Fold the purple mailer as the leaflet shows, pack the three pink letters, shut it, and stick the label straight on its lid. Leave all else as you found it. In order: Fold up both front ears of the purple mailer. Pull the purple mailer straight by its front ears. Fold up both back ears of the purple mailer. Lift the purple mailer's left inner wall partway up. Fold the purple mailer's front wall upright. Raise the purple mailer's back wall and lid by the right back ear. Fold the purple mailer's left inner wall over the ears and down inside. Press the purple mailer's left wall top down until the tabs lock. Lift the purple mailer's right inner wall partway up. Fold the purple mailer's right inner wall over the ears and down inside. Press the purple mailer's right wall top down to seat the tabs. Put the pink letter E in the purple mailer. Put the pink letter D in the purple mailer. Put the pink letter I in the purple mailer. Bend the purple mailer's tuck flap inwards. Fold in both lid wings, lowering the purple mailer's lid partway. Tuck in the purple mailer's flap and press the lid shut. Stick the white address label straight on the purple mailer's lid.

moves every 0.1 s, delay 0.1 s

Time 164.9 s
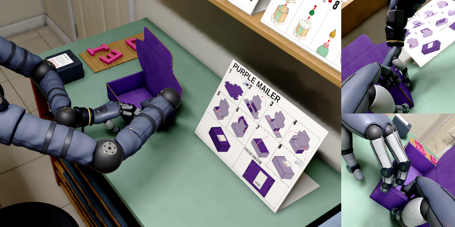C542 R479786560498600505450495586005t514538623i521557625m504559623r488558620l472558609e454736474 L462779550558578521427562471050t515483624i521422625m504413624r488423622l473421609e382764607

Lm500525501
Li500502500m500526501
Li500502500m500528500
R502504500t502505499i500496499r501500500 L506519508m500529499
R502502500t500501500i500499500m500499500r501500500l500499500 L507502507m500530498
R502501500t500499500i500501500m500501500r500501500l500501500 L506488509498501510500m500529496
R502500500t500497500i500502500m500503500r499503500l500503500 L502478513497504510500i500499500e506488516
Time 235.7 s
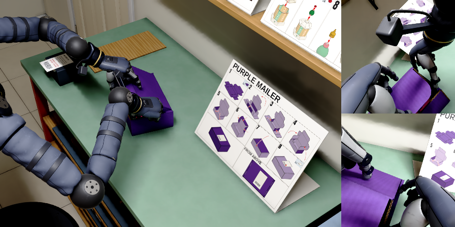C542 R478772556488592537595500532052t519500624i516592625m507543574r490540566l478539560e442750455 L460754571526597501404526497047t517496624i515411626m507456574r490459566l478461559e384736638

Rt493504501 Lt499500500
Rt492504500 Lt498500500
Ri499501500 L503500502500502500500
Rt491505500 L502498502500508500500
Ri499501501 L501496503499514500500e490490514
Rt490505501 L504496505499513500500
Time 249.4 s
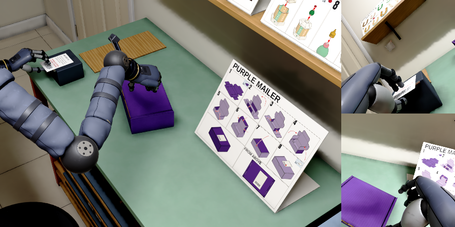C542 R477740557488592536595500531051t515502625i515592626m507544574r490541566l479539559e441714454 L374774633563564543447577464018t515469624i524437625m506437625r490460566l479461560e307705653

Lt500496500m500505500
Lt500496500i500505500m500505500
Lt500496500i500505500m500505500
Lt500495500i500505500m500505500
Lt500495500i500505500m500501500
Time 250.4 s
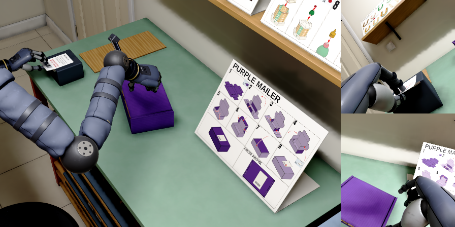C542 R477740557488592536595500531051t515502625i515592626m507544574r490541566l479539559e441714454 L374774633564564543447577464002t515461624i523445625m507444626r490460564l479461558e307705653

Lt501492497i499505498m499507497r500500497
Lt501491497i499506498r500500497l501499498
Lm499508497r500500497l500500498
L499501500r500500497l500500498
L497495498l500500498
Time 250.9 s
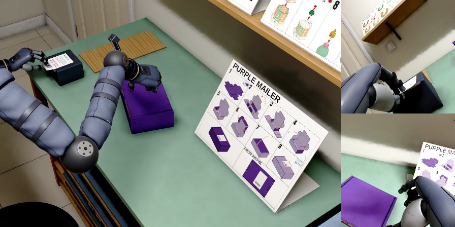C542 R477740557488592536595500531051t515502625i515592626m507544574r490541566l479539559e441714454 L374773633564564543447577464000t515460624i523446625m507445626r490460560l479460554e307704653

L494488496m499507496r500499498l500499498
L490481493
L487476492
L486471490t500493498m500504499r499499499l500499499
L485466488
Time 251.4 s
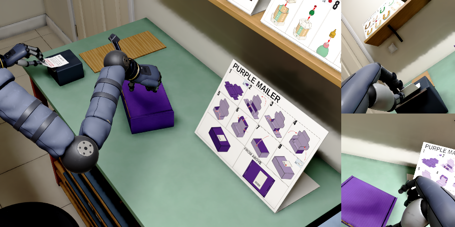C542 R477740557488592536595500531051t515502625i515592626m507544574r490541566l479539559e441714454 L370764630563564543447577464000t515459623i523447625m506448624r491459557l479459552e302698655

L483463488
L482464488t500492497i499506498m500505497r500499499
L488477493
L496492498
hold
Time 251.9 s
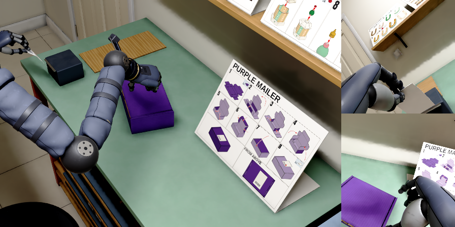C542 R477740557488592536595500531051t515502625i515592626m507544574r490541566l479539559e441714454 L362748625563565543447576464000t515459624i523448625m507448625r490458556l478458551e298689656

hold
hold
L500500499
R501501499499496499500t500508500i500493500 L510499495500501500500
R505504498498489497500t500511500i500490500 L529497489500503501500
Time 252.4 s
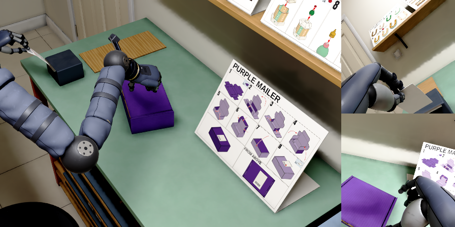C542 R477740557488592536595500531051t515502625i515592626m507544574r490541566l479539559e441714454 L362748625563564543447577464000t515459624i523448625m507448625r490458556l478458551e298689656

R508506497497485495500t500511500i500490500 L543496485500504501500e517518501
R509507497496484495500t500510500i500490500 L547496483499504501500e522521501
R508507497496483495500t500503500i500496500 L547495483499504501500
R507507497497483495500t502517497i502483497m500500498r500500498l500500498 L546495483500504501500
R507506497497483495500t500502500i500496500m499500500r500499500l501500500 L545495484500505501500
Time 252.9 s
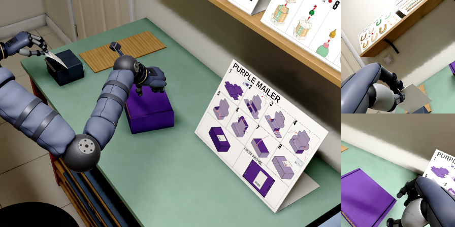C542 R481744555487596526581495558029t515516625i515577626m507544574r490541566l479539559e443709452 L386746616565566538443575467000t515459624i523448625m507448625r490458556l478458551e310702655

R507506497496483496500t500502500i500496500l500500501 L545495484499505501500
R508506498496483496500t499495501i499505501 L545496484499504501500
R507508498497483495500t500498500m500500501 L544497484500504501500e534518494
R507507498497483495500 L543498484500504501500
R507507497496483495500 L542498484500504501500
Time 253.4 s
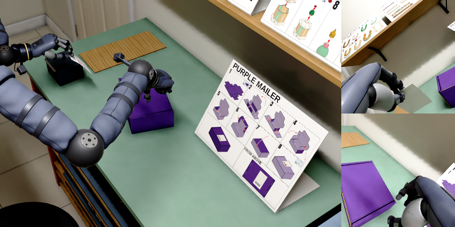C542 R485747554488598516560494580024t515520624i515573625m506544574r490540566l478539560e445706452 L409744607566567533439574471000t515459624i523448625m507448625r490458556l478458551e323711653

R507506497497483495500 L543498484499505501500
R506507497497483495500 L547498484499505501500e537509491
R506507497496483495500 L549499483499504501500e540508489
R507507497496483495500 L549501482500504501500e539507487
R507507497496483496500 L547501482500505501500e536505486
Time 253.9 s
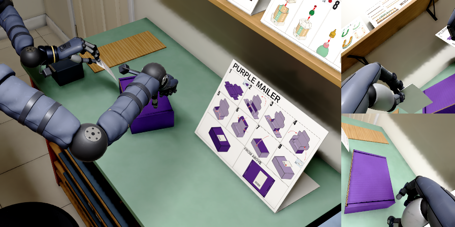C542 R489752551495600505528497596025t515519624i515574626m506544574r490540566l478539560e448704457 L437744597567569527435573476000t515459624i523448625m507448625r490458556l478458551e347718645

R507506497496484495500 L546502483499505501500e534503486
R504505498497487496500 L545503484499504501500e534502484
L545503484500504501500e533500483
L545503484500505501500e532499482
R501500499 L546503484499505501500e531497481
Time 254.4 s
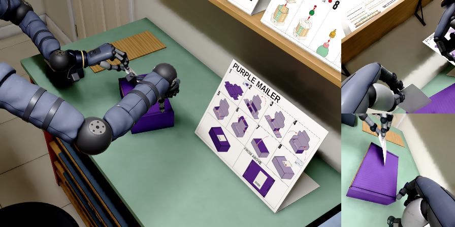C542 R491754550500600500506500600025t515519624i515574626m506544574r490540566l478539560e449703460 L460745588568570521432571481000t515459624i523448625m507448625r490458556l478458551e363719638

L535502487499503501500t499492497i499505498m499504498r500499500
L515501494
L502501500
L498500502
hold
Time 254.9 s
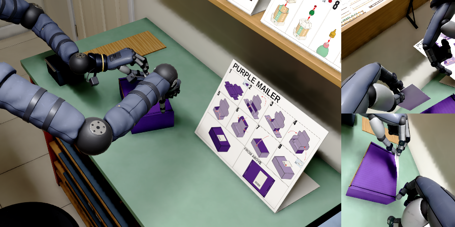C542 R492755550500600500507500600025t515519624i515574626m506544574r490540566l478539560e449703460 L475746583568571518431570483000t515459624i523448625m506448625r490457556l478458551e372718631

hold
L499507499500501497500
L498514499500501494500
L496517499501500494500
L494516499501500495500
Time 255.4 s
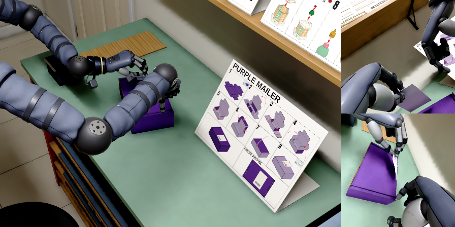C542 R492754550500600500507500600025t515519624i515574626m506544574r490540566l478539560e449703460 L474750583572568517434574484000t515459624i523448625m506448625r490457556l478458551e370721630

L491514498501500495500
L488513497501500494500e493507497
L487514497502500494500
L488514497502500494500
L489515497501500495500
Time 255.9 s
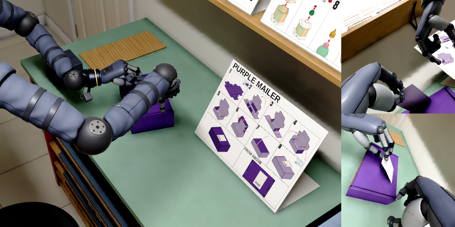C542 R492754550500600500507500600025t515519624i515574626m506544574r490540566l478539560e449703460 L469757582578560519442580486000t515459624i523448625m506448625r490457556l478458551e367725628

L490515497501500495500
L491516498501500495500
L493517498501500495500
L494516498501500496500
L495514499501500496500
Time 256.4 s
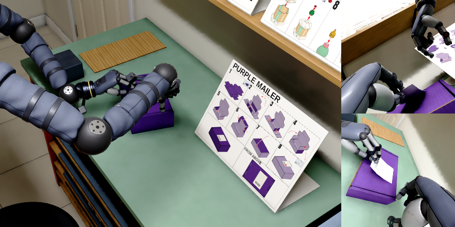C542 R492754550500600500507500600025t515519624i515574626m506544574r490540566l478539560e449703460 L464766580584551520451586488000t515459624i523448625m506448625r490457556l478458551e363731623

L497509499
hold
L500500500
hold
R499501503
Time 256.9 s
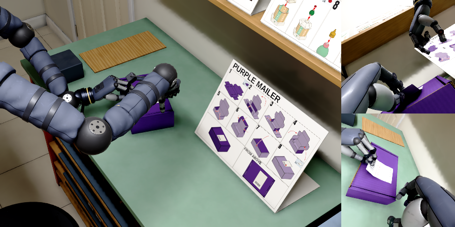C542 R492754550500600500507500600025t515519624i515574626m506544574r490540566l478539560e449703460 L463769580585548520453587488000t515459624i523448625m506448625r490457556l478458551e363732622

R496506522
R493512542
R492514552
R492514552
R491514550
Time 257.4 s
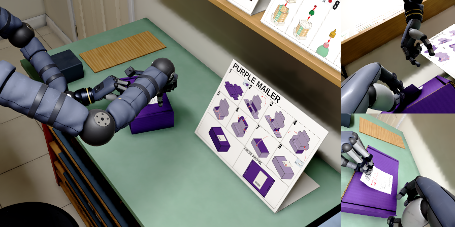C542 R489759565499600500507500600025t515519624i515574626m506544574r490540566l478539560e451706473 L463769580585549520453587488000t515459624i523448625m506448625r490457556l478458551e363732622

R492515546
R494518532e496503532
R497521517501501499500 Le503498501
R500522506
R500520501
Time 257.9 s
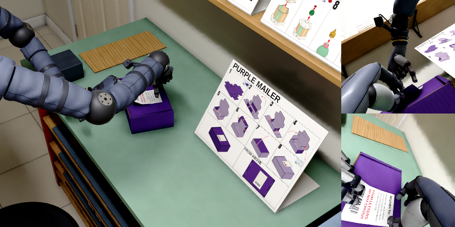C542 R486768586500600500507500600025t515519624i515574626m506544574r490540566l478539560e449709493 L463769580585549520453587488000t515459624i523448625m506448625r490457556l478458551e363731622

R500501499500500500500
R497488497
R489487497 L501501501
R479496495 L502500501
R483509495 L502499500
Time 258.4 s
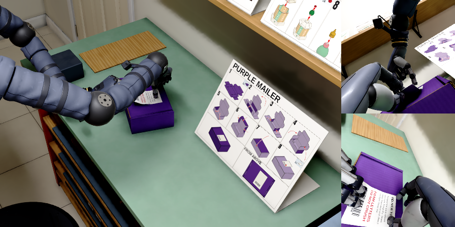C542 R483769585500600500507500600025t515519624i515574626m506544574r490540566l478539560e448710490 L464769580585549520453587488000t514459624i523448625m506448625r490457556l478458551e364731622

R494519498
R499525500 L501500501
R501526500
R501528497t498503500 Lm500503499
Rt498505501i499504501
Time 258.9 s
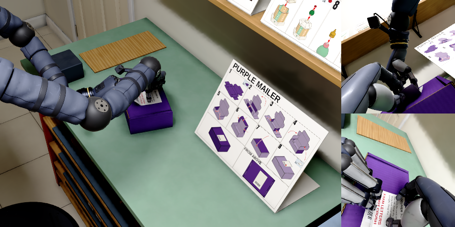C542 R480772585500600501508499600027t517515624i516571625m506544574r490540566l478539560e447712491 L464769580585548520453587489000t514461624i523449625m506448625r490457556l478458551e364731621

Rt499505500i499500500
Rt499510499i500495499m500500498r500501498l501500498
Rt499516498i501490498m500500497r500500497 Lt500492498i500503499
Rt500521497i502487497m500500497r500500497l501500497 L503499501t500497500i500501500m500501500
Rt500523497i502485497m500500497r500500497 Lt500501500i500499500m500499500
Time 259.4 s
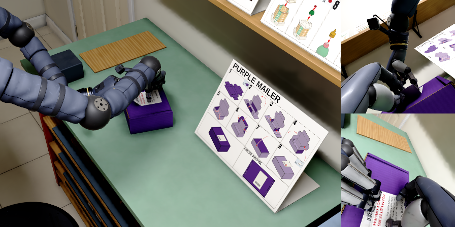C542 R480772586500600501507499600028t516514624i515570624m506544573r490540564l479539558e447712492 L464769580585548520453588488000t514461624i523449625m507448625r490457556l478458551e364731621

Ri501489498m500500497r500500497l500500498 L504498501t500502500i500498500m500497500
Rt498502502i498516504m500499503r500500502l500500502 L505498502t501502499i500496500m500496500
Ri498518504r500500502l500500504 L505498503t501501499i500495500m500495500
Rt497500502i498518503m500500504 L505499503t502506498i500489500m500489500r500502503l501502502
Rt497502501i498518502r500500502l500500501 Lt502506498r500503504l501503503
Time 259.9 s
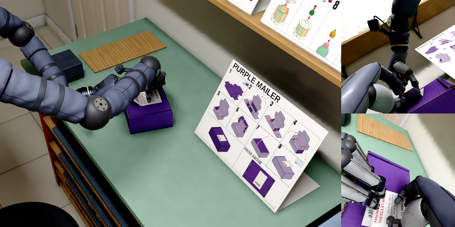C542 R480772585501600499508501600019t517517624i517561623m506543573r491540564l479539558e447712492 L464767580585548520453588489009t513469625i523445625m507445625r490457556l478458551e364731622

Rt497504501i498518502 Lt502505499i500493501r500502506l500502505
R504503502500500501500t497505501i498518502 L504503502
Rt496505501i498516502 Ll500500503
Rt499502500i498512502 Lt502500500r500500502
Rt501499499i500500501 Lt501500500r500500502l501500502
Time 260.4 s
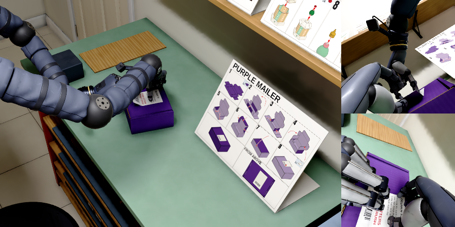C542 R481772586500600498508502600026t514520625i515580625m506543574r491540565l479539559e447712493 L465768580585548520453587488024t516474623i523435626m507435625r490460563l478461557e364731622

Rt502499499i500498500 Lr500500502
R500505499499500500500i501495499 Lt500499501r500500502l500500502
Ri501494500
Rt501499500i501494500 Lt499498501
R500507496i501494500 Lt499499500
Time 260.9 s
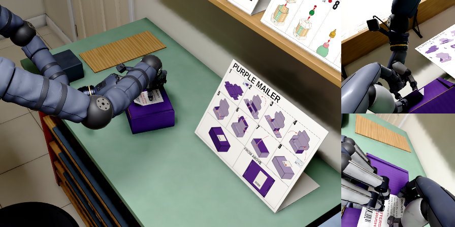C542 R481772586500600500508500600027t515520624i514579625m506543574r491540565l479539559e447712492 L465767581585548520453587488024t516474624i523435626m507435625r490460566l479461559e364731622

R498519493i501493499 L501500499
R497530491499499500500i501492499 L501499499
R497532490t500501500i501492499 L502498500t499499500
Ri501492500 L502499500t500497499
Rt501500502i502491500 L497499499t500496499
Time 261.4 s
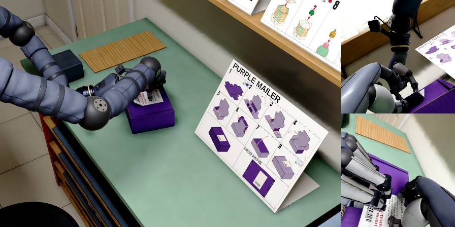C542 R480772586502600502508498600026t514520623i514578625m506543574r491540565l479539559e446713492 L465766580585548520453588489026t515476625i523435626m507435625r490460566l478461560e365730622

R499532491i502490500 L491500498t500495499
L486498496t500493499
Ri501490499 L482497494t499491498
Ri501491499 L480497494t499490497
R502502501500500501500 L509504505500500501500t500496499
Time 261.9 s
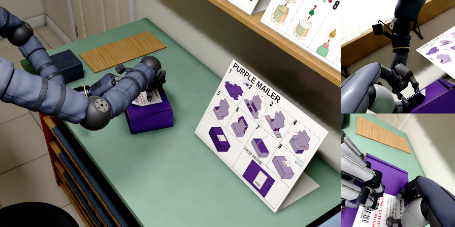C542 R480772586501600501507499600027t517517624i516575626m506543574r491540565l479539559e446713492 L460766579586548520454588489024t515474625i523435626m507435625r490460566l478461560e362731623

Rt499502501 Lt500501501
Ri501496499
Rt499501500i499505501
Rt496501499i498507501 Lt500501500
R499501500 L494498500500500501500t500505500i500495500m500495500
